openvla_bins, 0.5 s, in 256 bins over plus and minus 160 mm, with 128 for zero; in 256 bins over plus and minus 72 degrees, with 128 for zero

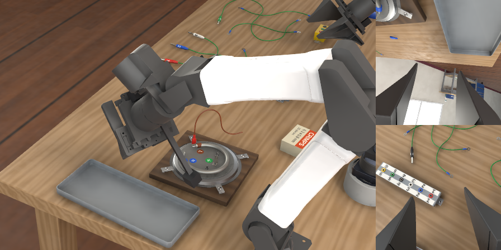R 329 -253 1535, -74 59 34, -18 -65 74, 75. L -90 44 1101, -41 22 88, -81 36 -46, 61. Camera 796, 6 -81 -59

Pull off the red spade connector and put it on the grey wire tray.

128 128 128 128 128 128 255 139 108 154 130 139 70 142
